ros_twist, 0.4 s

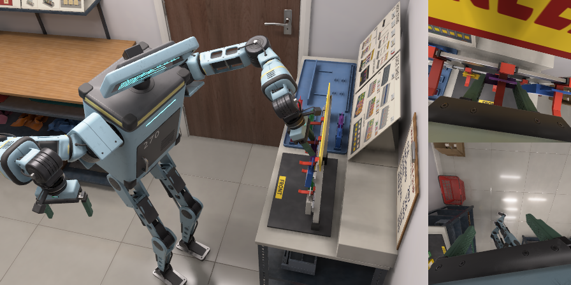R 220 -508 435, 0 -1 -100, -82 -57 1, 110. L 644 235 271, 47 17 -87, 34 -94 0, 58. Base. Camera 1097 -832 1448, -47 54 -70, 81 58 -10

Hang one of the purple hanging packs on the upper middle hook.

right_twist: {linear: {x: 0.000, y: 0.000, z: 0.000}, angular: {x: 0.00, y: 0.00, z: 0.00}}
right_gripper: {position: 0.110}
left_twist: {linear: {x: 0.012, y: 0.001, z: -0.009}, angular: {x: 0.00, y: 0.00, z: 0.00}}
left_gripper: {position: 0.055}
cmd_vel: {linear: {x: 0.000, y: 0.000}, angular: {z: 0.000}}
